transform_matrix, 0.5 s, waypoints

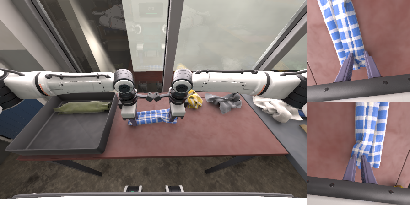R 443 -93 816, 10 0 -100, 99 2 10, 14. L 428 95 815, 5 0 -100, -100 -2 -5, 31. Base. Head 0 49. Camera 147 0 1276, 66 0 -75, 0 -100 0
right matrix: -0.018 0.995 0.100 0.443 1.000 0.018 0.000 -0.093 -0.002 0.100 -0.995 0.816; gripper: 0.014
left matrix: 0.018 -0.999 0.048 0.428 -1.000 -0.018 0.000 0.095 0.001 -0.048 -0.999 0.815; gripper: 0.031
base: 0.000 0.000 0.000
head: -0.003 0.851

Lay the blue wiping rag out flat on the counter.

right matrix: -0.019 0.998 0.060 0.450 1.000 0.019 -0.001 -0.093 -0.002 0.060 -0.998 0.813; gripper: 0.031
left matrix: 0.018 -0.999 0.047 0.428 -1.000 -0.018 0.001 0.095 0.000 -0.047 -0.999 0.813
